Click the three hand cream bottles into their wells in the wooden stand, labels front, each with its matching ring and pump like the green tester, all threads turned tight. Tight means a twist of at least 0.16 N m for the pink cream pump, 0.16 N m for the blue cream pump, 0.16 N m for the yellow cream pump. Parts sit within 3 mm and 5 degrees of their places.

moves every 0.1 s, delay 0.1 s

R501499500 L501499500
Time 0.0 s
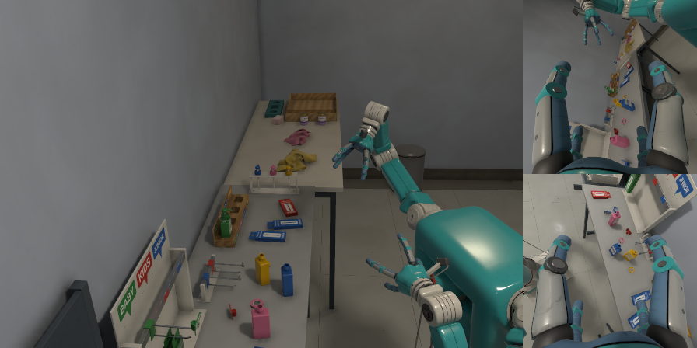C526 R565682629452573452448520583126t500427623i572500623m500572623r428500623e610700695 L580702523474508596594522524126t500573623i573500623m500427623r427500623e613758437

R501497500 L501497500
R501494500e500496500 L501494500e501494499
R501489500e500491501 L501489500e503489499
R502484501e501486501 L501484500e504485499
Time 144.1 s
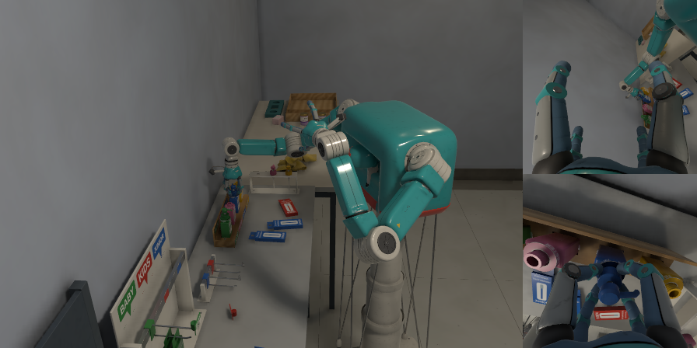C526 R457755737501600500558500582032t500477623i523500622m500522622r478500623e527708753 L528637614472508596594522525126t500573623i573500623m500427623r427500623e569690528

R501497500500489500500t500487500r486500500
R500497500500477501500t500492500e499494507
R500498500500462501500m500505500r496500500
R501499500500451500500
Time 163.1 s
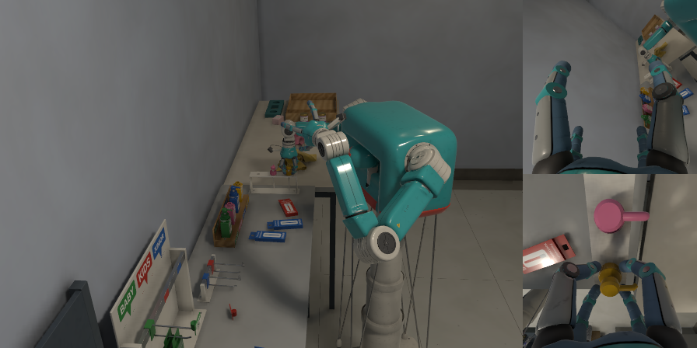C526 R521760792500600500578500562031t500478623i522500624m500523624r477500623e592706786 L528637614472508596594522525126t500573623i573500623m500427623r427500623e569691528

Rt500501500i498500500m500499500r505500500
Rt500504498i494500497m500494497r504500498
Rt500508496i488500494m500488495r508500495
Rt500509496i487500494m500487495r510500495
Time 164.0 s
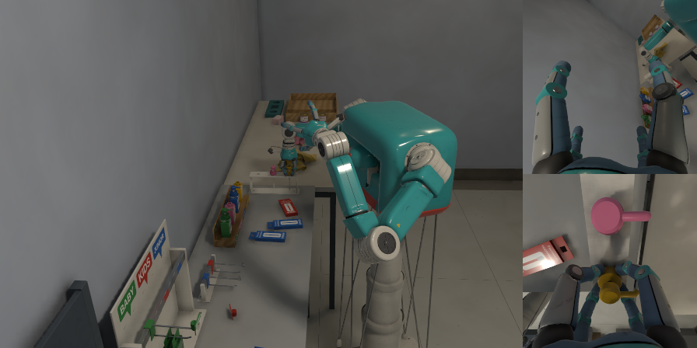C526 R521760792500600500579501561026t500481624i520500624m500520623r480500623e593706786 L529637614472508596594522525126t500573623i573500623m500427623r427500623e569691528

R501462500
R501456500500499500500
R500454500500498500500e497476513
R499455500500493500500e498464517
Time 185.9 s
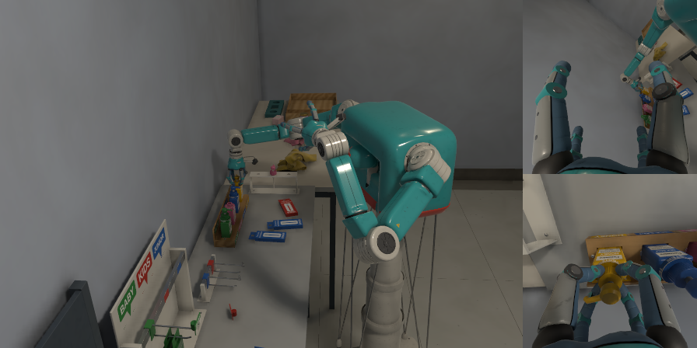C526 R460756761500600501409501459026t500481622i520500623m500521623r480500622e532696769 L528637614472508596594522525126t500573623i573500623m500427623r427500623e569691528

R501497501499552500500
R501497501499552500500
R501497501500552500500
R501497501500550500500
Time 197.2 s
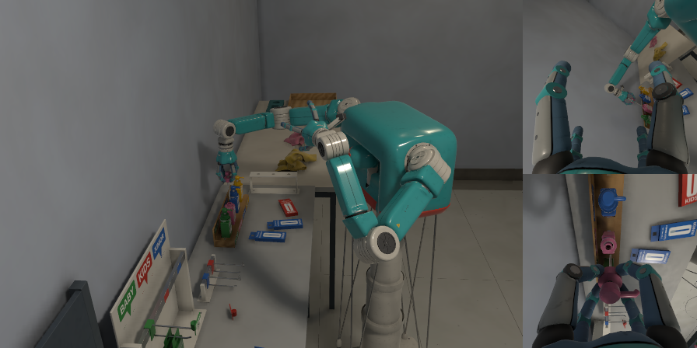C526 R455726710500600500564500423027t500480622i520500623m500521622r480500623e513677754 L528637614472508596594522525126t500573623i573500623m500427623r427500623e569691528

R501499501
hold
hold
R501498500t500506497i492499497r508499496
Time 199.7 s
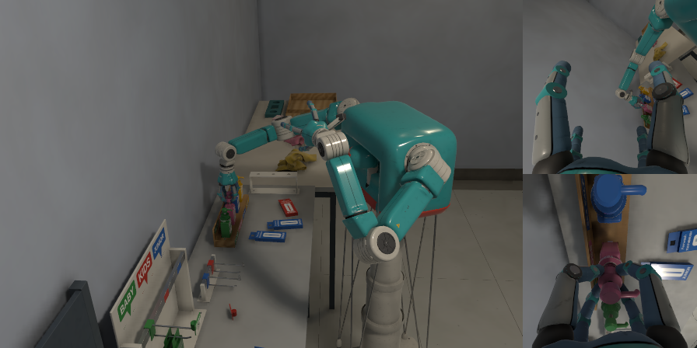C526 R454751713500600500562500421027t500481622i520500623m500521622r480500622e515688752 L528637614472508596594522525126t500573623i573500623m500427623r427500623e569691528

R501505500
R501504500
R501504501
R501504501
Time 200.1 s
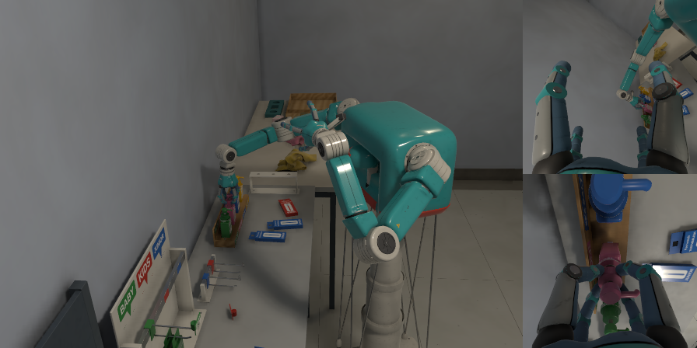C526 R455754712500600500562500421027t500481622i520500623m500521622r480500622e515689751 L528637614472508596594522525126t500573623i573500623m500427623r427500623e569691528

R501505500
R501498500
Ri492499497r507499498
hold
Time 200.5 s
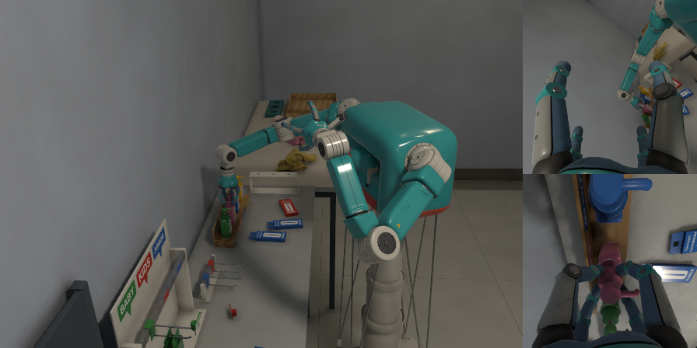C526 R455754712500600500562500421027t500481622i520500623m500521622r480500622e515689751 L528637614472508596594522525126t500573623i573500623m500427623r427500623e569691528

Ri492499497r508499497
hold
hold
R500498500
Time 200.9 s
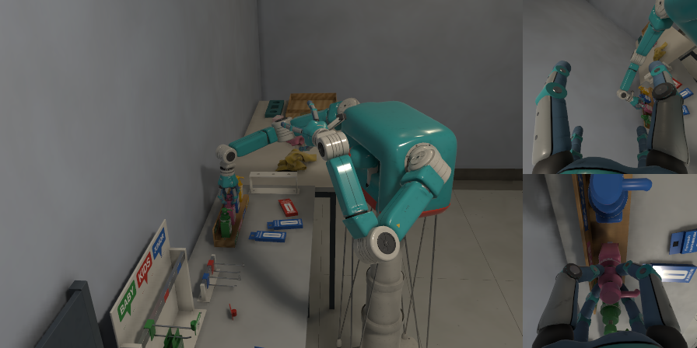C526 R455754712500600500562500421027t500481622i520500623m500521622r480500622e515689751 L528637614472508596594522525126t500573623i573500623m500427623r427500623e569691528

R501495500
R501493500
R501492501
R500494501
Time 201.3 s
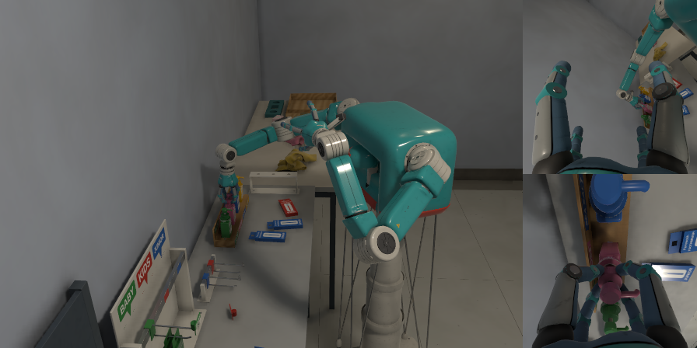C526 R455752712500600500562500421027t500481622i520500623m500521622r480500622e515688751 L528637614472508596594522525126t500573623i573500623m500427623r427500623e569691528

R500496500
hold
R501498500
hold
R501494500
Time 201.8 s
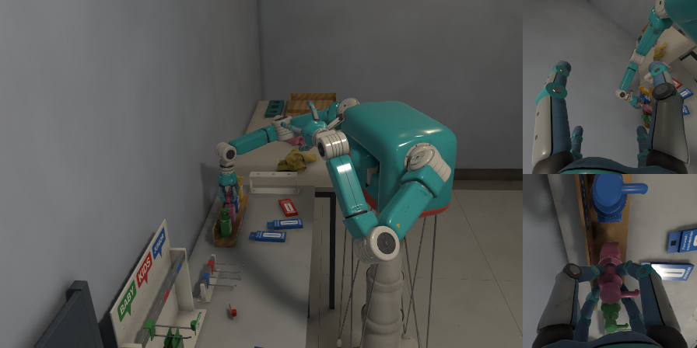C526 R454751712500600500562500421027t500481622i520500623m500521622r480500622e515688752 L528637614472508596594522525126t500573623i573500623m500427623r427500623e569691528

R501485500
R501477499
R501474498
R501474499
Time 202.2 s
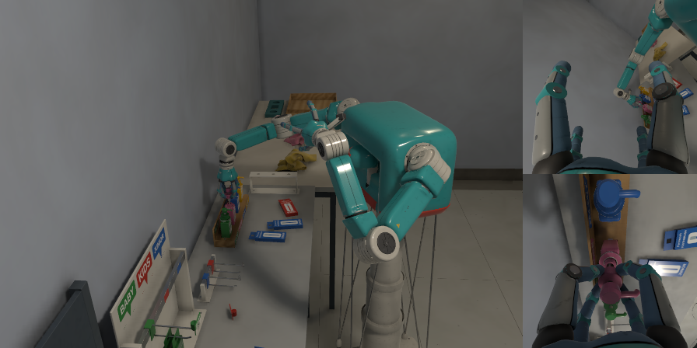C526 R454743712500600500562500421027t500481622i520500623m500521622r480500622e514685753 L528637614472508596594522525126t500573623i573500623m500427623r427500623e569691528

R501473499
R501473499499500500500t500505498i492499497r508499498
R501474499i492499497r508499498
R501477499i492499497r508499497
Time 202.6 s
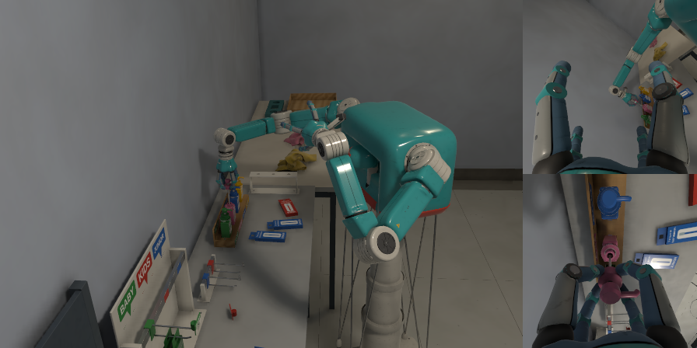C526 R454733712500600500562500421027t500480622i520500623m500521622r480500623e513680754 L528637614472508596594522525126t500573623i573500623m500427623r427500623e569691528

R501481499
R501487499
R501491499
R501495500
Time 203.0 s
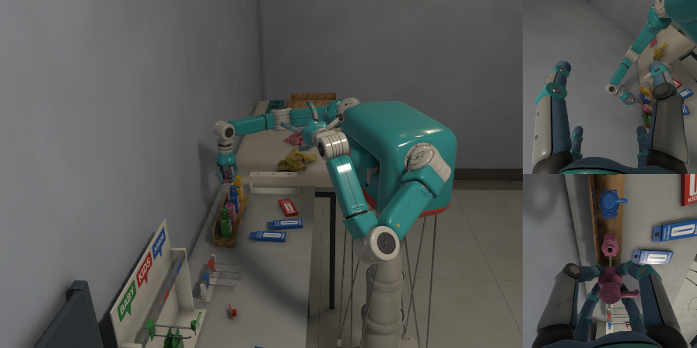C526 R454727711500600500562500421027t500480622i520500623m500521622r480500623e513678754 L528637614472508596594522525126t500573623i573500623m500427623r427500623e569691528

hold
hold
R501505503500499500500
R501512505i492499497r508499497
R501519505500499500500i492499497r508499497
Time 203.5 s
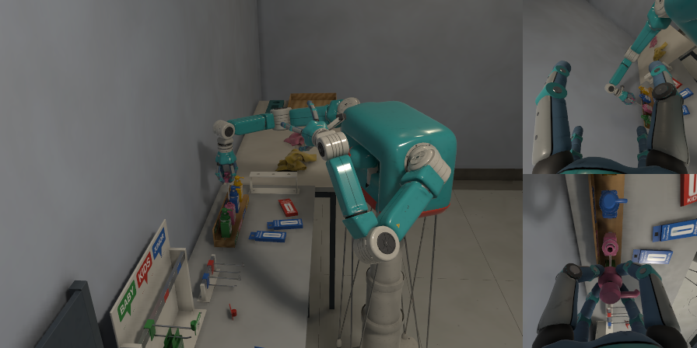C526 R454728712500600500562500422027t500480622i520500623m500521622r480500623e513679754 L528637614472508596594522525126t500573623i573500623m500427623r427500623e569691528

R501524502i492499497r508499497
R501530500i492499497r508499497
R500532500i492499497r508499497
R500527500i492499497r508499497
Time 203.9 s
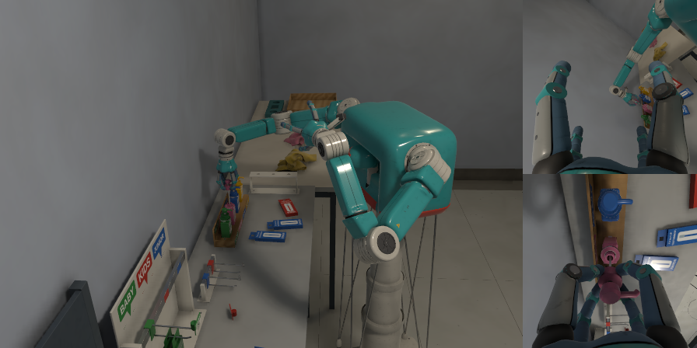C526 R454740712500600500563499422027t500480622i520500623m500521622r480500623e514684753 L528637614472508596594522525126t500573623i573500623m500427623r427500623e569691528

R501518500i492499497r508499497
R501509500i492499497r508499497
R501504500i492499497r508499497
Ri492499497r508499497
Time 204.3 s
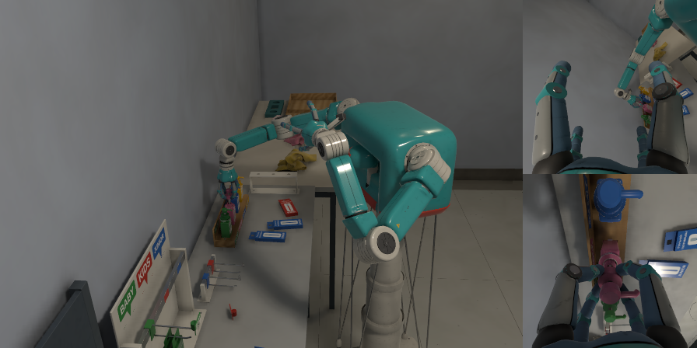C526 R454747713500600500563499422027t500480622i520500623m500521622r480500623e515687752 L528637614472508596594522525126t500573623i573500623m500427623r427500623e569691528

Ri492499497r508499497
Ri492499497r508499497
Ri492499497r508499497
R501499501i492499497r508499497
R501501500500501501500i492499497r508499497
R500503500i492499497r508499497
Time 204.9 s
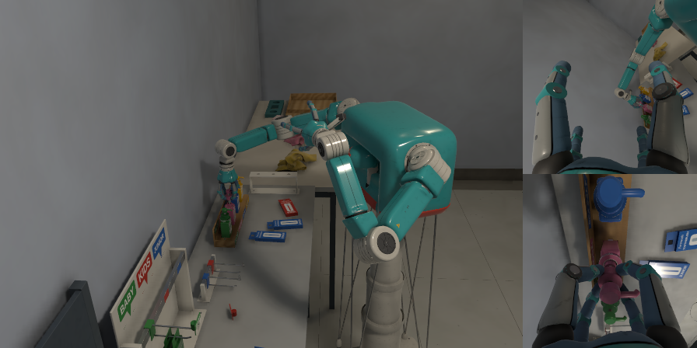C526 R454748712500600499563500422027t500480622i520500623m500521622r480500623e515687752 L528637614472508596594522525126t500573623i573500623m500427623r427500623e569691528

R500504500500501500500i492499497r508499497
R501505500i492499497r508499497
R501505500i492499497m501492497r508499497
R501504500i492499497m501492497r508499497
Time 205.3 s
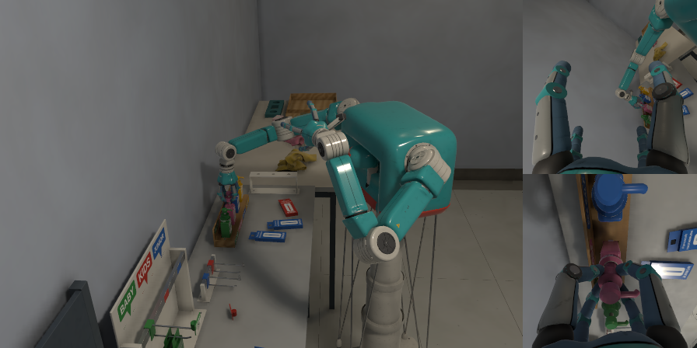C526 R454751712500600499562500421027t500480622i520500623m500521622r480500623e515688752 L528637614472508596594522525126t500573623i573500623m500427623r427500623e569691528

R501504500i492499497m501492497r508499497
R501505500i492499497m501492497r508499497
R501505500i492499497m501492497r508499497
R501504500i492499497m501492497r508499497
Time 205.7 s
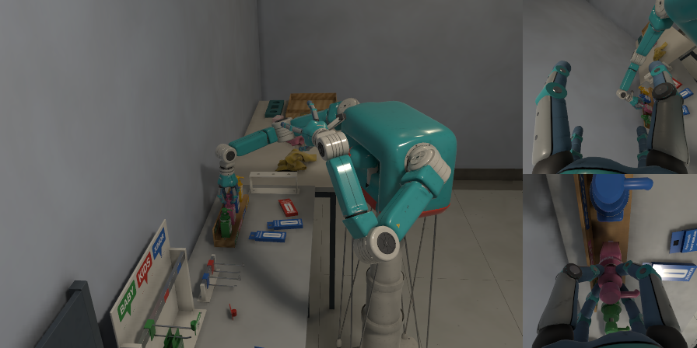C526 R454753712500600499562500421027t500480622i520500623m500521622r480500623e515690751 L528637614472508596594522525126t500573623i573500623m500427623r427500623e569691528

R501504500i492499497m501492497r508499497
R501504500i492499497m501492497r508499497
R501505501i492499497m501491496r509499496
R501499501i492499497m501491496r509499496
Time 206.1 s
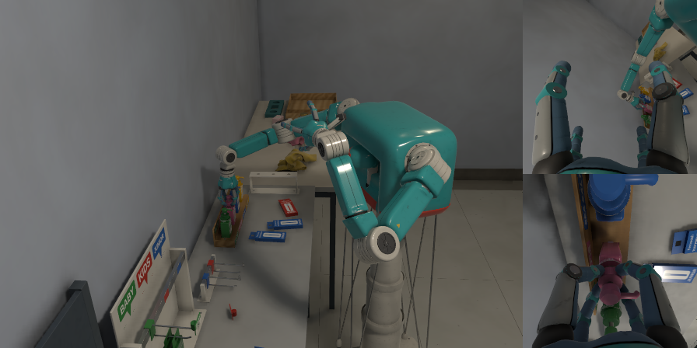C526 R454755712500600499562500422026t500481622i520500622m500521622r480500623e515690750 L529637614472508596594522525126t500573623i573500623m500427623r427500623e569691528

Ri492499497r509499496
Ri493499497r509499496
Ri492499497r509499496
Ri492499497r509499496
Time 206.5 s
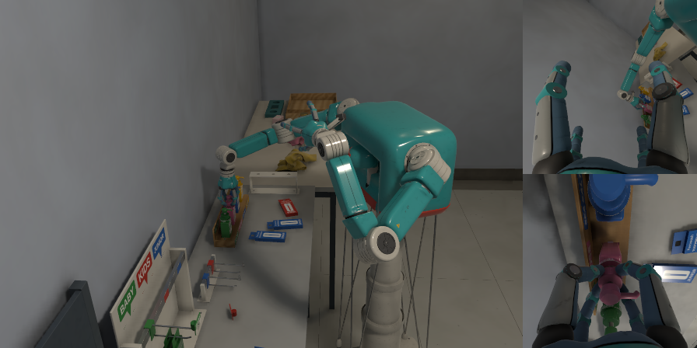C526 R454755712500600499562500421027t500481622i520500622m500521622r480500623e515690751 L528637614472508596594522525126t500573623i573500623m500427623r427500623e569691528

Ri492499497r509499496
R501499501500504500500t500506497i490499496m501489495r511499495
R501499501500522500500t500511495i483499492m501482491r518499491
R501499501500540499500t500513494i480499490m501479489r521499489
R501499501499549499500i480499490r521499489
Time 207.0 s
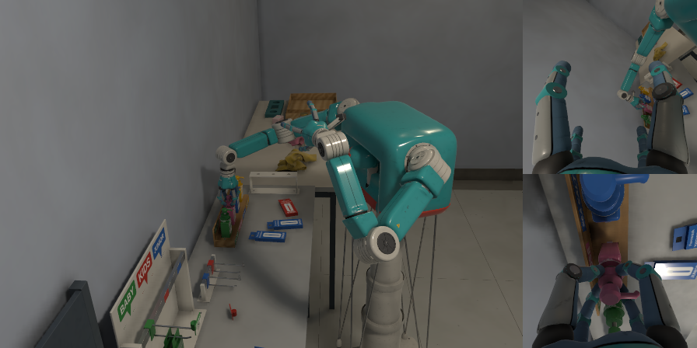C526 R454755712500600500544500410026t500481621i519500622m500521622r480500622e515691750 L528637614472508596594522525126t500573623i573500623m500427623r427500623e569691528

R500499501499551499500i480499490r521499489
R500499501499552500500i480499490m500479489r521499489
R501499501499552500500i480499490r521499489
R500499501499552499500
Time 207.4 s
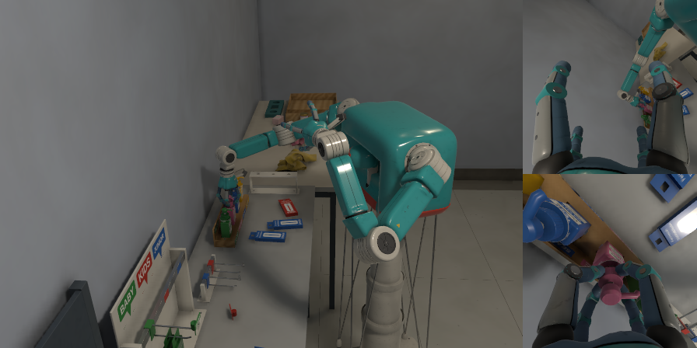C526 R454755712500600500470500405025t500482621i519500622m500521622r481500622e516694749 L528637614472508596594522525126t500573623i573500623m500427623r427500623e569691528

R500499501499552499500
R500499501499552500500
R500499501499551500500
R500499501499551499500
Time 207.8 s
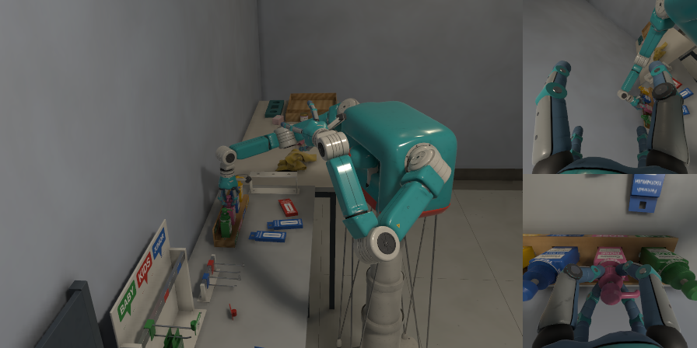C526 R455755712500600499413500451025t500482622i520500622m500520622r481500622e517697748 L528637614472508596594522525126t500573623i573500623m500427623r427500623e569691528

R500499501499552499500e501504498
R500499502500552500500
R500499502500552500500
R500499502499552500500
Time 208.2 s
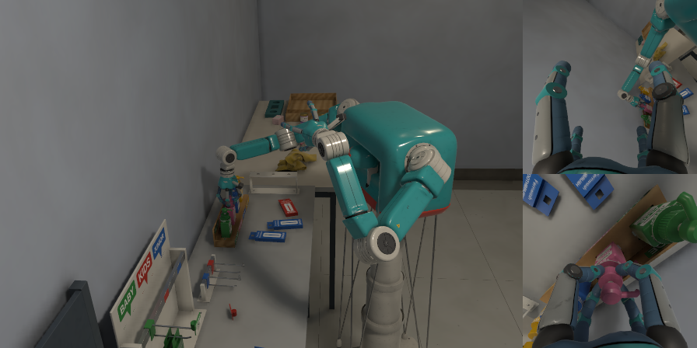C526 R455755712500600499403500525025t500481622i520500622m500520622r481500622e518700747 L528637614472508596594522525126t500573623i573500623m500427623r427500623e569691528

R500499502499552500500
R500499502499551499500
R500499502499551499500
R500499502500552500500
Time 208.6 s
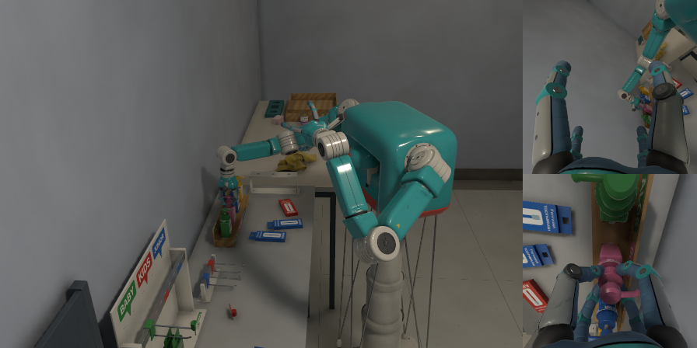C526 R454755712500600499447501585025t500481622i520500622m500520622r481500622e519703744 L528637614472508596594522525126t500573623i573500623m500427623r427500623e569691528

R500500502500552500500
R501500503500552499500
R501500503500548499500t500510495i485500493m501485493r516500493
R501500503500529500500t500504498i494500498m500495498r505500498
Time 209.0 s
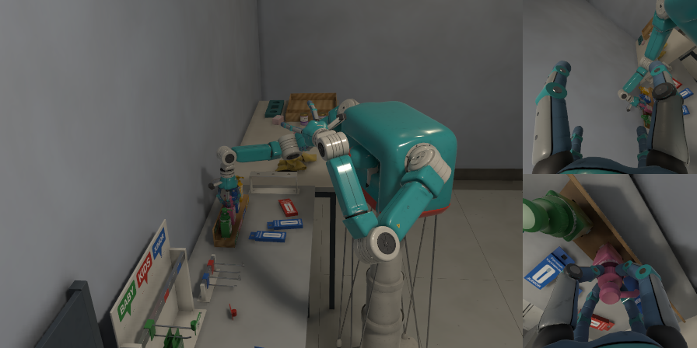C526 R454755712500600499520501598025t500481622i520500622m500520622r481500622e520707741 L528637614472508596594522525126t500573623i573500623m500427623r427500623e569691528

R501499503500508500500t500499500i501500500m500501500r499500500e501499502
Rt500498500i502500500m500502500r498500500
Rt500497500i503500500m500503500r497500500
R501499501t500497500i504500500m500505500r497500500
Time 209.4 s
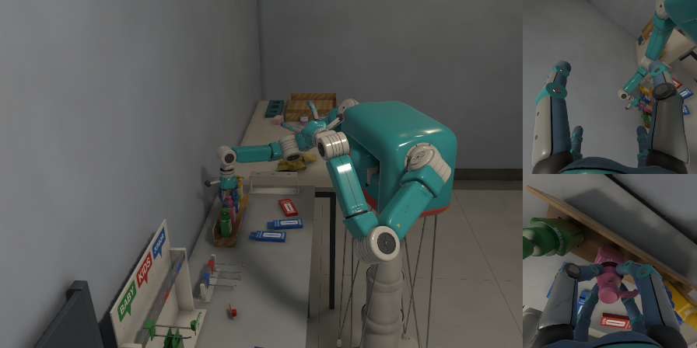C526 R454755712500600499535501594030t500478623i521500623m500521622r478500623e520707741 L528637614472508596594522525126t500573623i573500623m500427623r427500623e569691528

R501497500500498501500t500488500i513500500m500513501r486500500
R501497500500492501500t500484500i514500500m500513501r486500500
R501498500500482500500t500488500m500511501
R501498499501467500500t500495500
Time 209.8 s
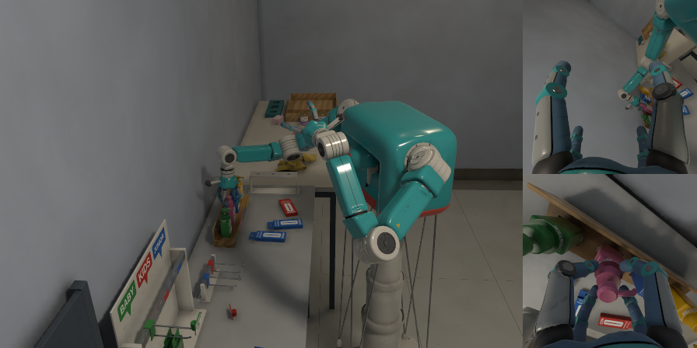C526 R454755712500600499527501596054t500465623i532500623m500532623r467500623e520706742 L528637614472508596594522525126t500573623i573500623m500427623r427500623e569691528

R500498499501455501500
R500498500500449501500
R501498501500447501500
R501498501501447501500
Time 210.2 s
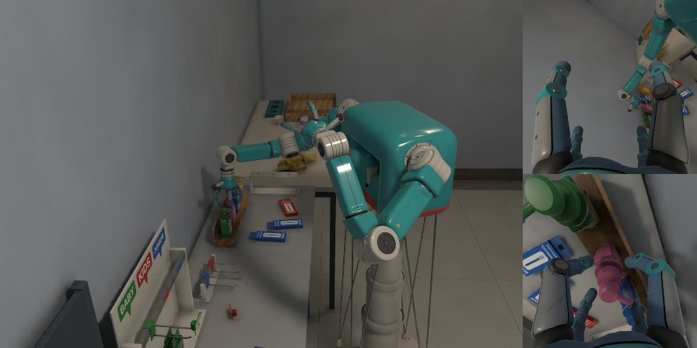C526 R454755712500600499462501592060t500463623i536500623m500536623r463500623e519703745 L528637614472508596594522525126t500573623i573500623m500427623r427500623e569691528

R501498500501447501500
R500498500501447501500
R500499499500446501500e496489506
R501499500501447500500
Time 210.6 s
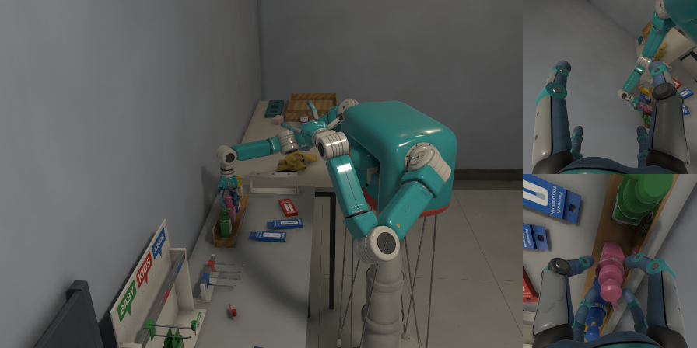C526 R454755712500600499408500538060t500463623i537500623m500536623r463500623e518699747 L528637614472508596594522525126t500573623i573500623m500427623r427500623e569691528

R501498501501447501500
R501498500500447501500
R501498500500447501500
R501498500501447501500
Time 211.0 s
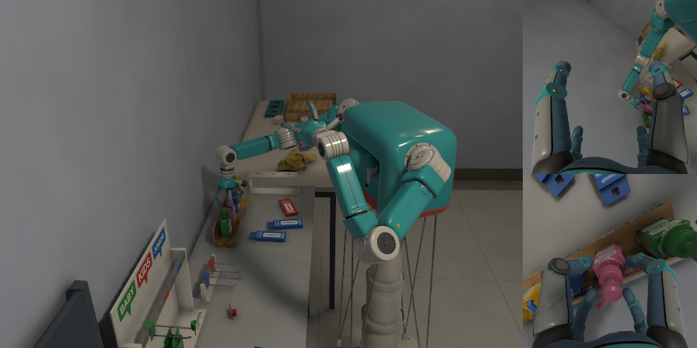C526 R454755712500600499408500462060t500463623i537500623m500536623r463500623e517696749 L528637614472508596594522525126t500573623i573500623m500427623r427500623e569691528

R500498500501447501500
R500499500501447501500
R501499501501447501500
R501498500501447501500
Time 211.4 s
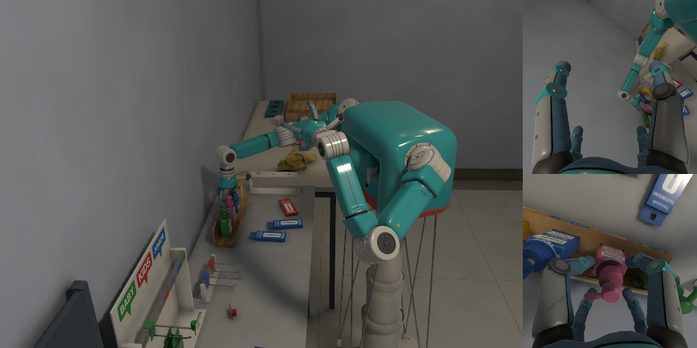C526 R454755712500600499462499408060t500463623i537500623m500536623r463500623e516694750 L528637614472508596594522525126t500573623i573500623m500427623r427500623e569691528

R501498500501447501500
R501498500501447501500
R501498500501447501500
R501499500501446501500
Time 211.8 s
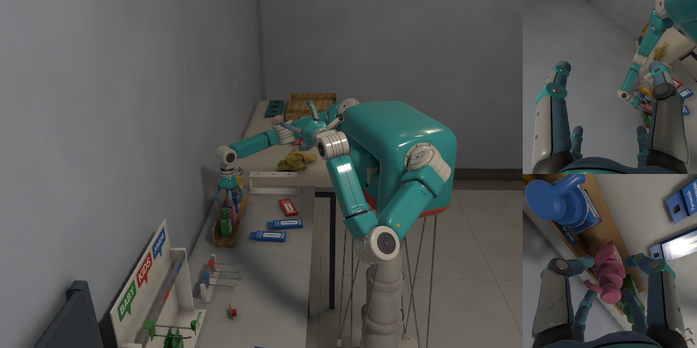C526 R454755712500600500538500408060t500463623i537500623m500536623r463500623e516691750 L528637614472508596594522525126t500573623i573500623m500427623r427500623e569691528

R501499500501447501500t500503500i496500500m500496500r504500500
R501498500501447501500t500511500i489500500m500488500r512500500
R500498500501450501500t500511500i489500500
R500498500500469500500t500511500i489500500m500488500r512500500
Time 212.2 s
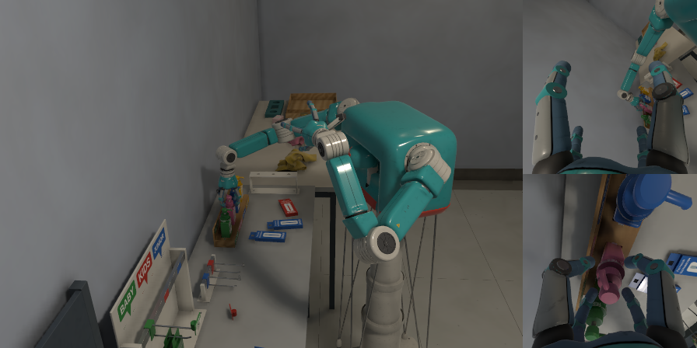C526 R454755712500600500592500461048t500469623i531500623m500530623r469500623e515689751 L528637614472508596594522525126t500573623i573500623m500427623r427500623e569691528

R501499501500489500500t500511500i489500500m500488500r512500500
Rt500511500i489500500m500488500r512500500
Rt500505500i495500500m500499499r504500499
Rt500501498i496500497m500493496r506500496
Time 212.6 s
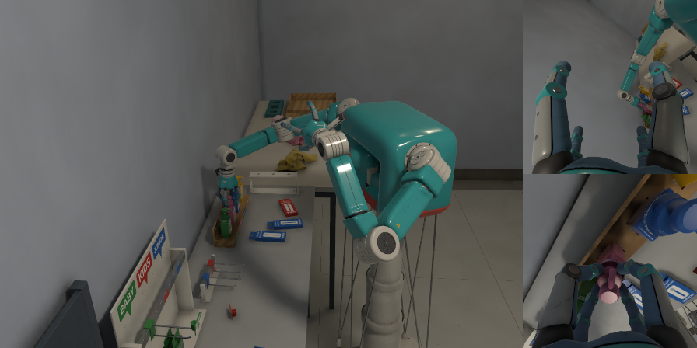C526 R454755712500600499598500479028t500480624i520500624m500521625r479500624e515689751 L528637614472508596594522525126t500573623i573500623m500427623r427500623e569691528

Rt500507495i487500492m500484491r515500491
Ri488500493
Rt500508496i488500494
Rt500509495i486500493m500483491r517500491
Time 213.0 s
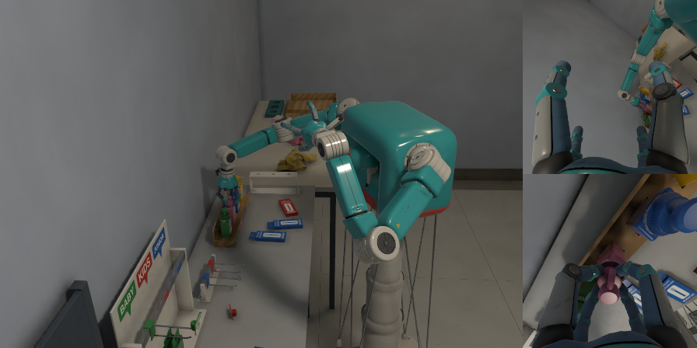C526 R454755712500600499598500479026t500481622i519500622m500520622r480500622e515689751 L528637614472508596594522525126t500573623i573500623m500427623r427500623e569691528

Rt500510495i484500492m500481490r519500490
Rt500511494i483500491m500480489r520500489
hold
R501497501500503500500r520500490
R501497501500522500500e499498500
R501497501500544500500
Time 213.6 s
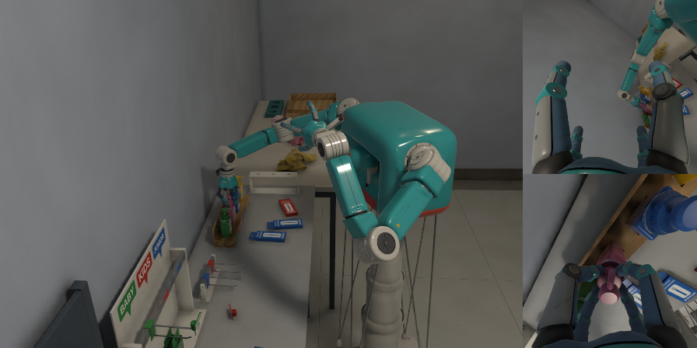C526 R454755712500600500594500466026t500481621i519500621m500520622r480500622e515689751 L528637614472508596594522525126t500573623i573500623m500427623r427500623e569690528

R501497501499554500500
R500498501499556499500
R500498501499557499500
R500497501499557499500
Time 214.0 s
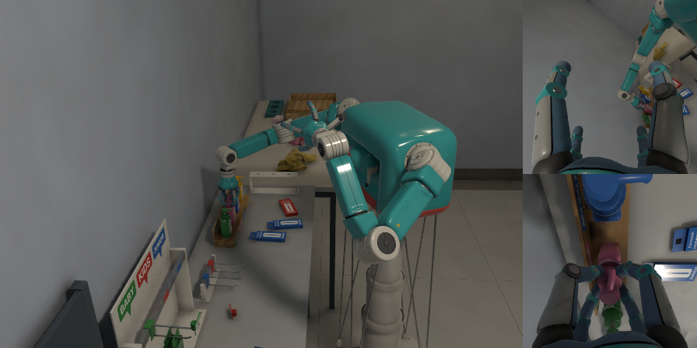C526 R455755712500600500541500409025t500481621i519500621m500520622r480500622e515691750 L528637614472508596594522525126t500573623i573500623m500427623r427500623e569691528

R500498501499557499500
R500498501499557500500
R500497501500557500500
R500498501499557499500
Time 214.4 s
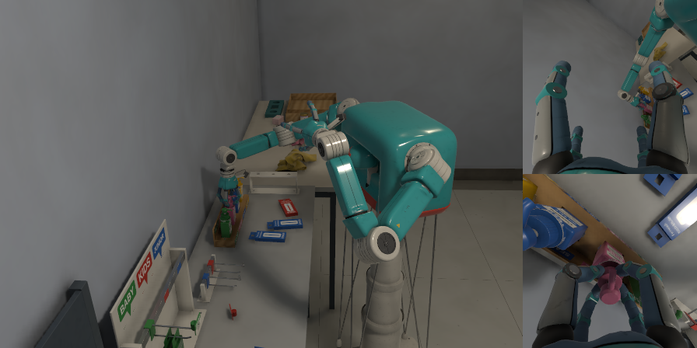C526 R455755712500600500460500408025t500481621i519500622m500520622r480500622e516694749 L528637614472508596594522525126t500573623i573500623m500427623r427500623e569691528

R500498501499557499500e501504499
R500498502499557499500
R500498502499557499500
R501498502499557500500
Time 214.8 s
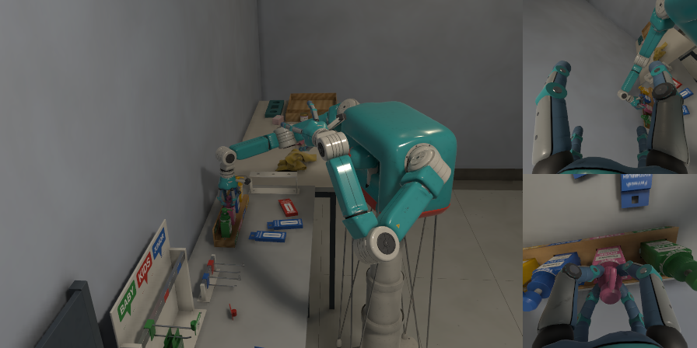C526 R454755712501600499405500467026t500481621i519500622m500520622r480500622e517697748 L528637614472508596594522525126t500573623i573500623m500427623r427500623e569691528

R501498502500557500500t500510495m499480490
R501498502499557499500
R501498502499557499500
R501498502499557499500
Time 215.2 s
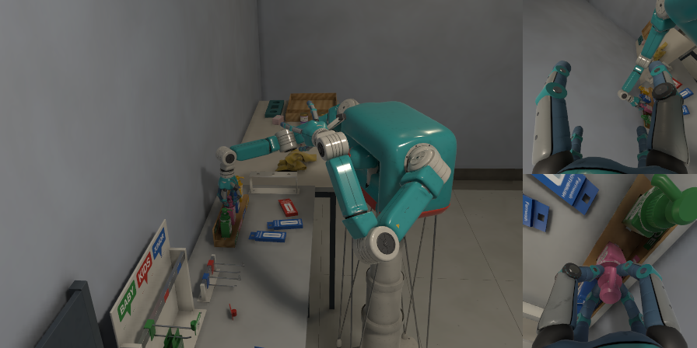C526 R454755712500600499412501548026t500481621i520500622m500520622r481500622e518700746 L528637614472508596594522525126t500573623i573500623m500427623r427500623e569691528

R501498502499556500500m499481490r519500490
R501498502499556500500
R501498502499557499500
R501498502499557499500e503507494
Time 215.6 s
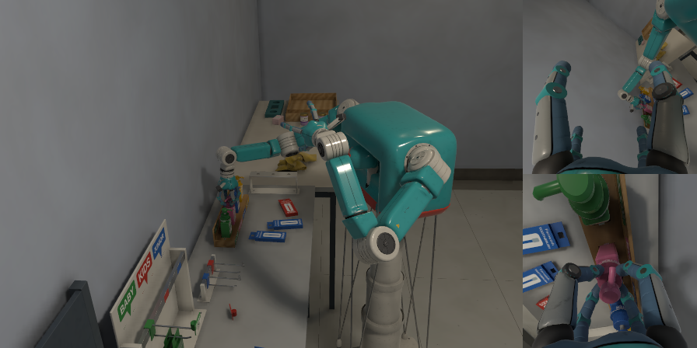C526 R454755712500600499476501597026t500480621i519500622m500519622r480500622e519704743 L528637614472508596594522525126t500573623i573500623m500427623r427500623e569691528

R501498502500557499500
R502498502500553500500t500508496i487500493m499486493r514500493
R502498502500532500500t500503499i495500498m500495498r505500498
R501498501500509500500t500499500i501500500m500501500r499500500
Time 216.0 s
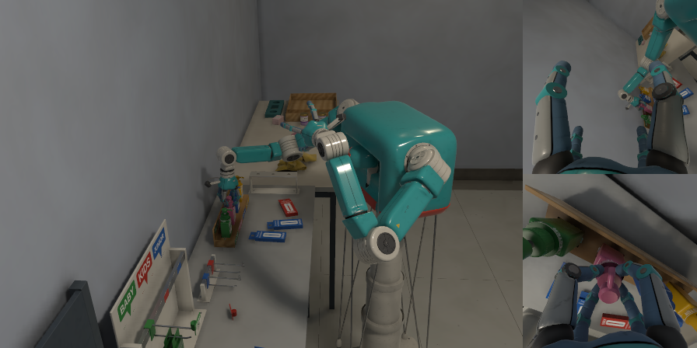C526 R454755712500600499542501591026t500480621i520500622m500519622r480500622e521707741 L528637614472508596594522525126t500573623i573500623m500427623r427500623e569691528

Rt500498500i502500500m500502500r498500500
Rt500497500i503500500m500503500r498500500
R501499501t500496500i504500500m500504500r497500500
R501499501500499500500t500486501i514500501m500514501r486500501
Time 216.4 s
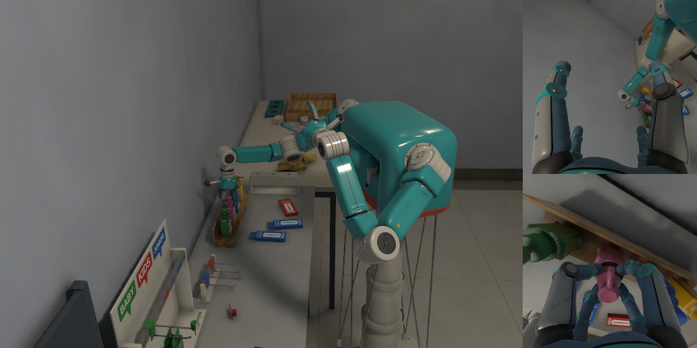C526 R454755712500600499542501591033t500476622i522500622m500522622r477500622e521707741 L528637614472508596594522525126t500573623i573500623m500427623r427500623e569691528

R501499500500492500500t500488501m500514501
R501498500500483500500i511500501
R501498500500468501500
R501498500500456501500i503500500
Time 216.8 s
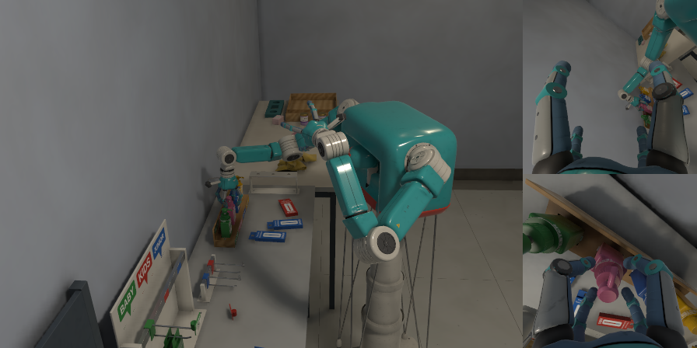C526 R454755712500600499517501599057t500464623i535500623m500535623r465500623e520706742 L528637614472508596594522525126t500573623i573500623m500427623r427500623e569691528

R501498500500450501500t500499500e497490509
R500498500501449501500m500501500
R500498500501449501500
R501499500501449500500
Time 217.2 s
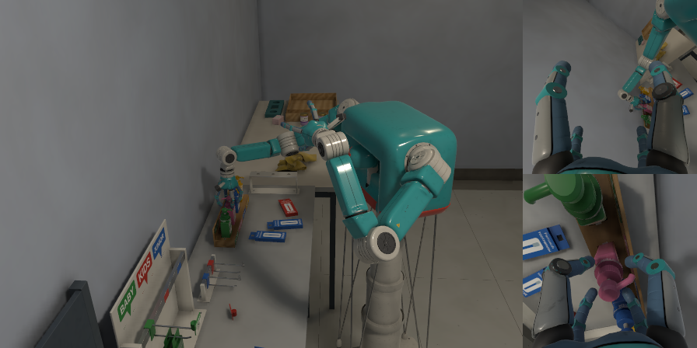C526 R454755712500600500446500584059t500464623i536500623m500536623r464500623e519702745 L528637614472508596594522525126t500573623i573500623m500427623r427500623e569691528

R501498500500448501500
R501498500500448501500
R501498500501449501500
R500499500501449501500
